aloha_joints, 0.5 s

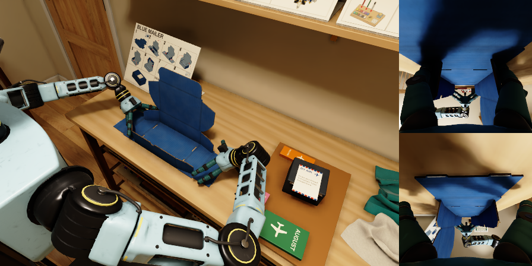R joints 46 56 -55 83 -68 70 11, 500 -210 39, 1 71 -70, -100 1 -1, 112, tips 19 -94 114, 19 92 115, -19 92 115, -19 -93 115. L joints 44 47 -54 85 -78 67 20, 502 134 27, 0 -71 -71, 100 -1 1, 112, tips 20 63 133, 19 -68 131, -19 -91 116, -19 95 112. Torso joints 659. Base. Camera 41 -485 743, 57 40 -72, 59 -81 2
[0.775, 0.812, -0.942, 1.491, -1.359, 1.176, 0.343, 1.00, 0.020, 0.063, 0.133, 0.019, -0.068, 0.131, -0.019, -0.091, 0.116, -0.019, 0.095, 0.112, 0.800, 0.976, -0.962, 1.450, -1.188, 1.220, 0.190, 1.00, 0.019, -0.094, 0.114, 0.019, 0.092, 0.115, -0.019, 0.092, 0.115, -0.019, -0.093, 0.115, 0.659, 0.000, 0.000, 0.000]

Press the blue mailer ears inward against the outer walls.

[0.769, 0.805, -0.947, 1.482, -1.360, 1.173, 0.341, 0.90, 0.021, 0.055, 0.135, 0.019, -0.057, 0.135, -0.019, -0.091, 0.117, -0.019, 0.094, 0.112, 0.801, 0.946, -0.981, 1.466, -1.214, 1.205, 0.216, 1.00, 0.019, -0.095, 0.112, 0.019, 0.095, 0.112, -0.019, 0.094, 0.113, -0.019, -0.095, 0.113, 0.659, 0.000, 0.000, 0.000]
